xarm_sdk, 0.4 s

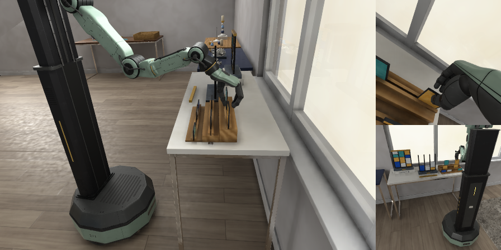R 808 -91 975, 4 0 -100, 100 7 4, 19, tips 20 37 149, 27 75 150, 5 75 150, -16 76 145. Base. Camera 876 -1089 1381, -23 86 -46, 97 23 -5
arm.set_servo_cartesian([807.9, -90.9, 974.9, 178.0, -0.1, 94.1])
arm.set_gripper_position(139)
arm.move_thumb(19.8, 37.3, 149.1)
arm.move_index(27.3, 75.4, 149.8)
arm.move_middle(4.9, 75.3, 149.9)
arm.move_ring(-16.4, 76.1, 145.1)
base.move(0.0, 0.0, 0.0)

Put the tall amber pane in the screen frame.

arm.set_servo_cartesian([807.8, -91.1, 964.8, 177.8, -0.1, 94.0])
arm.set_gripper_position(7)
arm.move_thumb(19.9, 48.2, 149.2)
arm.move_index(27.3, 67.4, 149.8)
arm.move_middle(4.9, 66.5, 150.0)
arm.move_ring(-16.4, 69.1, 145.1)
